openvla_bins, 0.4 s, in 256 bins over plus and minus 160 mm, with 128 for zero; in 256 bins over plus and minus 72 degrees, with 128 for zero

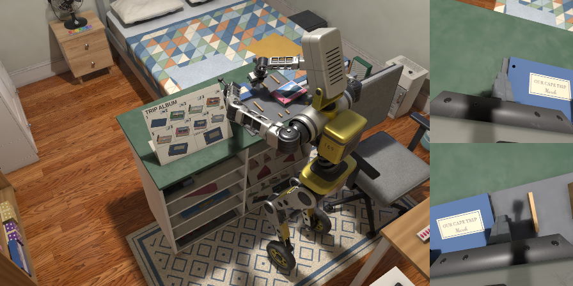R 235 -353 2152, -14 41 90, 87 -38 31, 0. L 41 -269 2083, -29 9 95, 87 -38 31, 0. Base. Camera 2245, -3 -66 -75

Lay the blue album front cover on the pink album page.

124 134 132 129 128 128 0 132 131 134 128 128 128 0 128 128 128
